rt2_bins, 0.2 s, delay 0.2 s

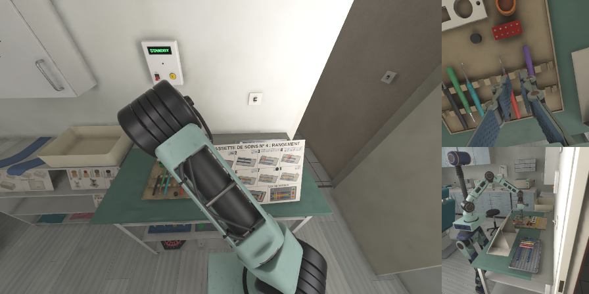R 492 287 89, 0 1 -100, 0 -100 -1, 16. Base. Camera 2 132 682, 72 -3 -69, -4 -100 0

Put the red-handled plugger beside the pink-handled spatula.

0 120 132 119 128 128 128 225 128 128 128
